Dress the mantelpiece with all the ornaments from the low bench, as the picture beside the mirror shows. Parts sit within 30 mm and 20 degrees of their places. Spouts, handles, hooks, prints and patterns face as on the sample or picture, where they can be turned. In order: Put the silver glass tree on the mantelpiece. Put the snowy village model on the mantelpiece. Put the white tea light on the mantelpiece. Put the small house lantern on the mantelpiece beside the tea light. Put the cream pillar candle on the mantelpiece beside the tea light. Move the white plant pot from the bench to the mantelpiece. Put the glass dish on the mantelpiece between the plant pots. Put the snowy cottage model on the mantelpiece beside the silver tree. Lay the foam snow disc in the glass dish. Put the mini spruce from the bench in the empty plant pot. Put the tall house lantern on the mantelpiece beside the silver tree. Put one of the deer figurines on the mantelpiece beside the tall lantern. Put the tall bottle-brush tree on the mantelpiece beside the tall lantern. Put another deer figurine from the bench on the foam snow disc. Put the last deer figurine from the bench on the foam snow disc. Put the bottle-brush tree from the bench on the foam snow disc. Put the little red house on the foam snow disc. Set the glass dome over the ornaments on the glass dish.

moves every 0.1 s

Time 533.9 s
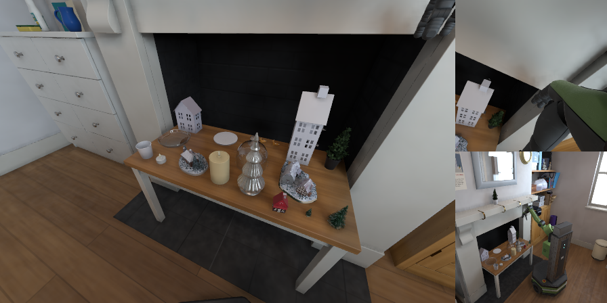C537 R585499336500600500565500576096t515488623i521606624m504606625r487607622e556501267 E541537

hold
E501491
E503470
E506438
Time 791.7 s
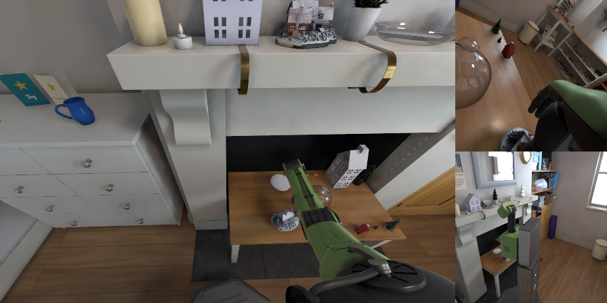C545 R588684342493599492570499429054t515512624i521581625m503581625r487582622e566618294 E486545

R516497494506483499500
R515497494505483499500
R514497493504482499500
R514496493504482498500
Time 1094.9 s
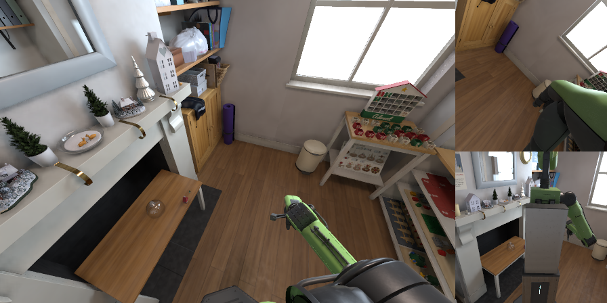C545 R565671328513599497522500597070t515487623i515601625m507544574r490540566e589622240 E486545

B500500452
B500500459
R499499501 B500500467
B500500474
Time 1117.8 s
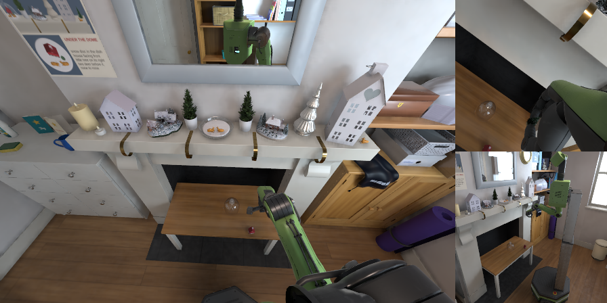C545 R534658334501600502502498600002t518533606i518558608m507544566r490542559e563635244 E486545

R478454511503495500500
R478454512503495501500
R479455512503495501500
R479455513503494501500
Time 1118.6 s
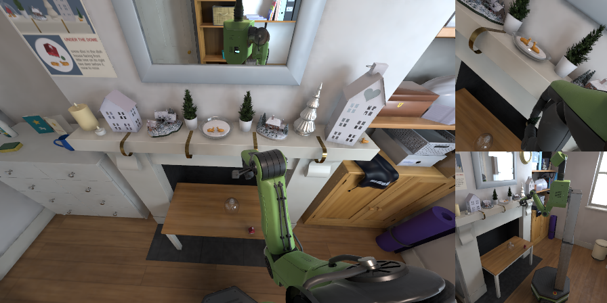C545 R516619348498599511486489598002t518533606i518558608m507544566r490542559e539633276 E486545

R480463530501495501500
R482467535500496500500
R483471539499496499500
R484475542496497499500
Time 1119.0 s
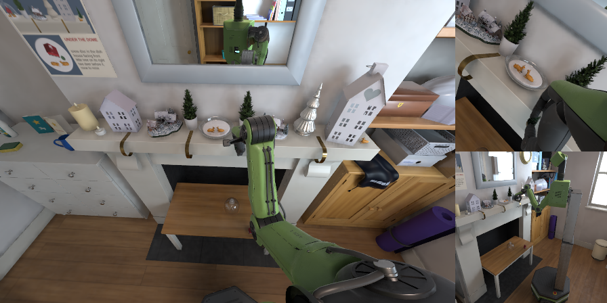C545 R508605364498600509479491597002t518533606i518558608m507544566r490542559e530621296 E486545

R484479544494498499500
R486483543494498498500
R488487540494498498500
R489491538494499498500
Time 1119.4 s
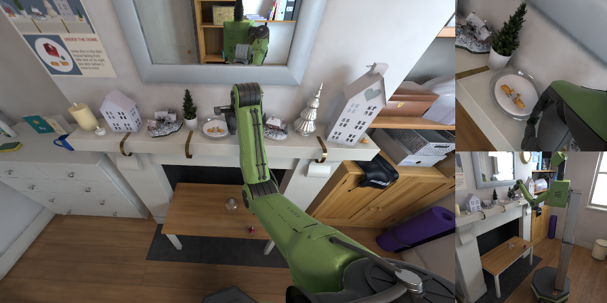C545 R502598381501600498476502597002t518533606i518558608m507544566r490542559e524605311 E486545

R490495535494499499500
R492500531495500499500
R493505526496500499500
R496513517497500499500
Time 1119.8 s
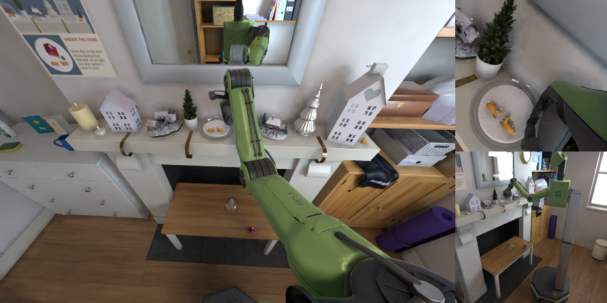C545 R499598394503599490476511596002t518533606i518558608m507544566r490542559e521591319 E486545

R498518508
R500517503500500500500
R500513500
R500510499
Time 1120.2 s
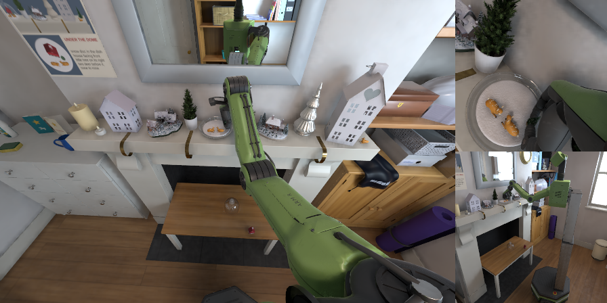C545 R498605395503599489475512596002t518533606i518558608m507544566r490542559e521592319 E486545

R500508500
hold
R500501500
hold
hold
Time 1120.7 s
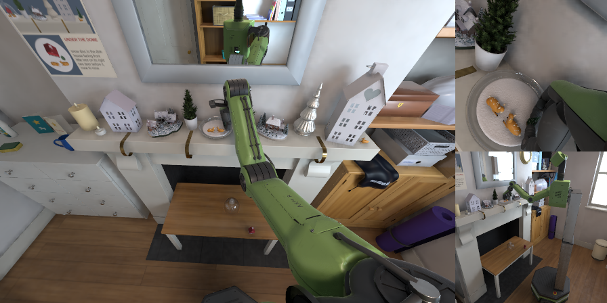C545 R498606395503599489476511596002t518533606i518558608m507544566r490542559e522594318 E486545

Rt500501500i501498499
Rt500499500i500499500
Rt500498500i500502500
Rt500497500i499503500
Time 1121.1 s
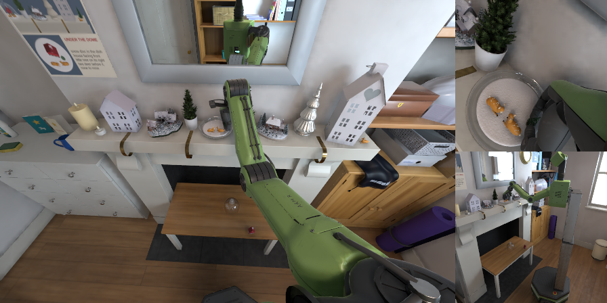C545 R498606395503599489476511596004t518532607i518558608m507544566r490542559e522594318 E486545

Rt500496501i499504500
Rt500496500i499506499m500500502r500499502
Rt499498500i499505500m500500505r500499504
Rt499500499m500500506r500499505
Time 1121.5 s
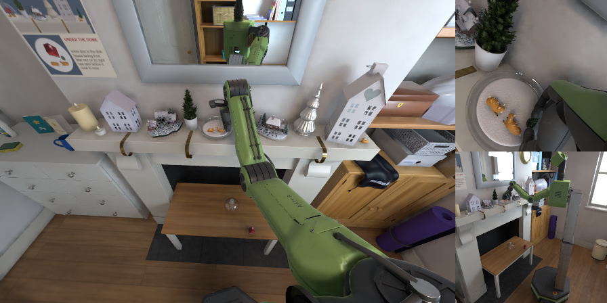C545 R498606395503599489476511596012t518528607i518565608m507544569r490541561e522594318 E486545

R500496500i500501500m500500505r500499504
R500490500
R499483501
R499476502r500500501
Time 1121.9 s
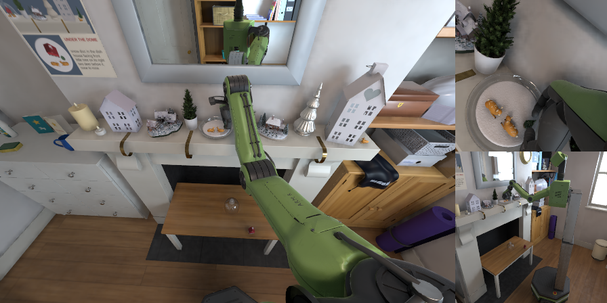C545 R498602395503599489476511596011t517528606i518566608m507544573r490540565e521591319 E486545

R499472499502500500500m500500501
R498470494505500501500
R498476487507500503500
R499486480510500503500
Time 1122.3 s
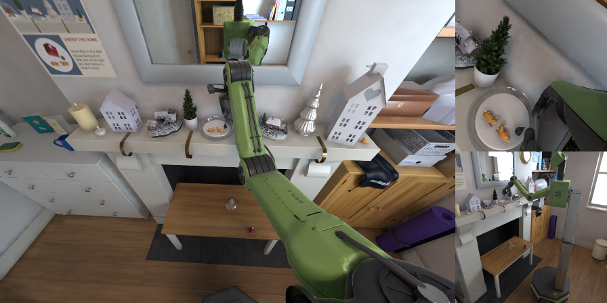C545 R498591393501600496475504597011t517528606i518566608m507544574r490540566e521589320 E486545

R501496474510499504500
R503501469510500504500
R506505464508500503500
R509510460506500503500
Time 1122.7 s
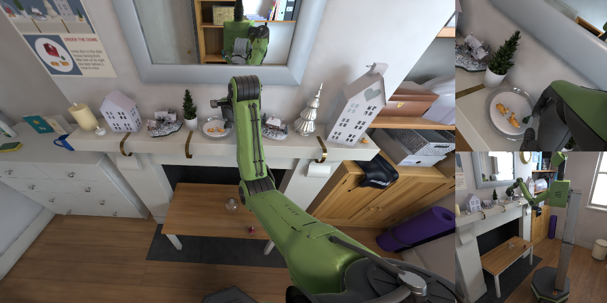C545 R499590380495599511475488596011t517528606i518566608m507544574r490540566e522604311 E486545

R510516457505501502500
R511521456504501502500
R512525456503501502500
R513529457502501501500
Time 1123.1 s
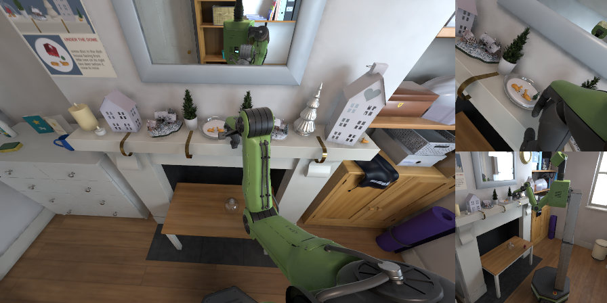C545 R504599362492598519477480595011t517528606i518566608m507544574r490540566e525620297 E486545

R514533460501502501500
R514535464500503501500
R514538468500503500500
R513541471500502500500
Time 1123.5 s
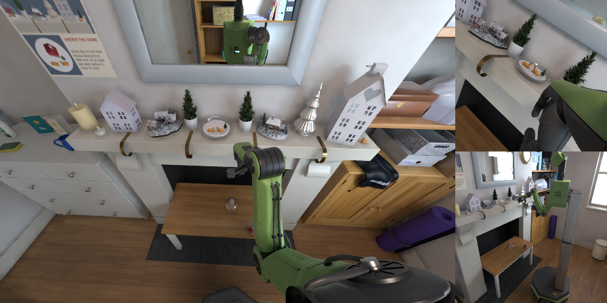C545 R510614345491597521481478596011t517528606i518566608m507544574r490540566e533633275 E486545

R513542473499503500500
R514542474499503500500
R515543475499503500500
R515544475499502500500
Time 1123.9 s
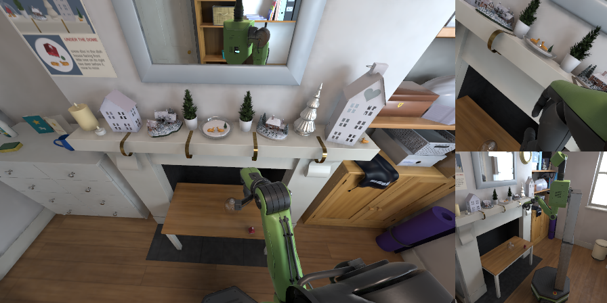C545 R516632334492598520485479596011t517528606i518566608m507544574r490540566e544638249 E486545

R515544476499502500500
R515544477499502500500
R515544478498501500500
R514543478
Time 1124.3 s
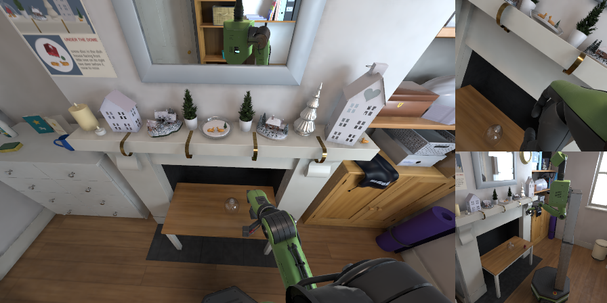C545 R523652324492598518487481597011t517528606i518566608m507544574r490540566e556635227 E486545

R513538480499501501500
R511530484499501501500
R507519490
R503509496
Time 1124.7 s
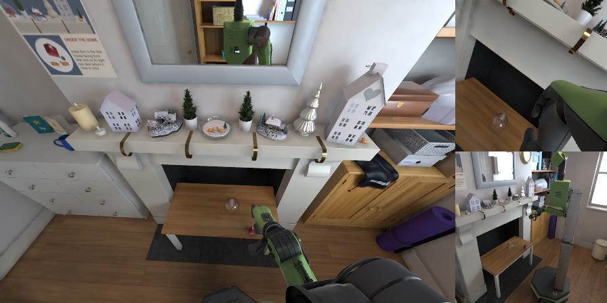C545 R527665316491598517488482598011t517528606i518566608m507544574r490540566e563630217 E486545

hold
hold
hold
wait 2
Rt501497504i499504506m499500504
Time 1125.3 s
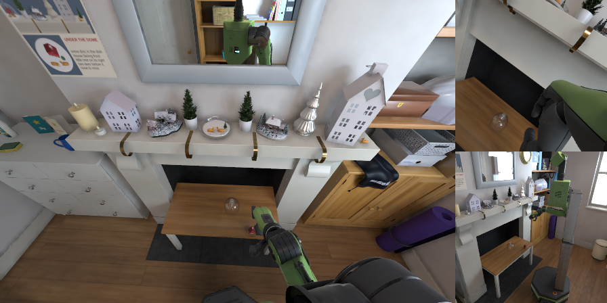C545 R528666316491598517488482598011t517528606i518566608m507544574r490540566e563630216 E486545

Rt501487514i500516515m499505522
Rt500474518i502530517m498527543
Rt499469512i504531509m498549543
Rt499474503i506522501m500551526
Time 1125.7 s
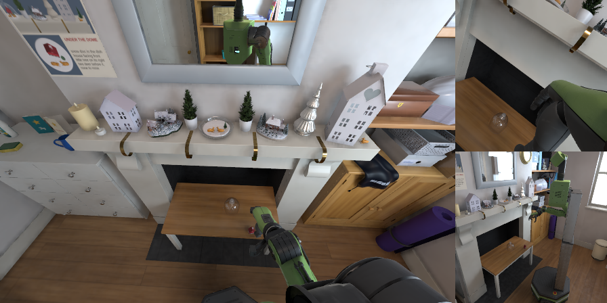C545 R528666316491598517488482598064t518503625i519597626m503568618r490540566e563630216 E486545

Rt498486499i505509498m503534507
Rt498493498i503503499m502518500
hold
hold
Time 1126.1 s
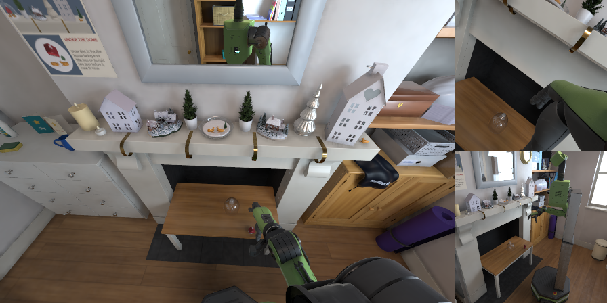C545 R528666316491598517488482598096t515488623i523603625m506605625r490540566e563630216 E486545

B501500501
Rm500501500 B509500505
R500500500 B524500513
B539501521
